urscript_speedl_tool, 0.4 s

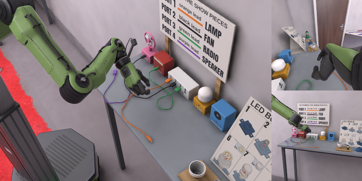R -26 990 900, 64 76 -11, 1 -15 -99, 12, tips 17 28 107, 17 66 108, 6 44 74, -10 40 66. Base. Camera 1127, -6 74 67, 100 8 0

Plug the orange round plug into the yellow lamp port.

speedl(in_tool([-0.003, 0.002, 0.000, 0.00, 0.00, 0.00]), a=5)
rq_move(222)
set_thumb([0.000, 0.000, 0.000])
set_index([0.000, 0.000, 0.000])
set_middle([0.000, 0.000, 0.000])
set_ring([0.000, 0.000, 0.000])
set_base([0.000, 0.000, -0.426])
